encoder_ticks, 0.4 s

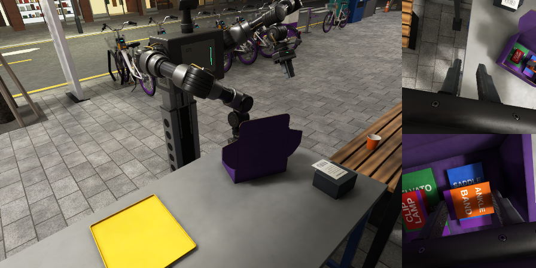R joints 89 4 -123 92 -63 -17 22, 531 -98 45, 25 -11 -96, -40 -92 0, 68. L joints 130 44 -113 134 -72 -3 -6, 492 270 356, 47 -4 -88, -8 -100 0, 25. Torso joints 769. Base. Camera 1166 -811 747, -69 53 -50, 63 77 -7
3057,2095,654,3096,1326,1853,2299,68,3531,2550,764,3578,1234,2012,1979,25,769,0,0,2048

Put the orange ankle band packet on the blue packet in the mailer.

3038,2091,647,3074,1338,1845,2285,79,3530,2550,764,3576,1234,2012,1978,25,769,0,0,2048
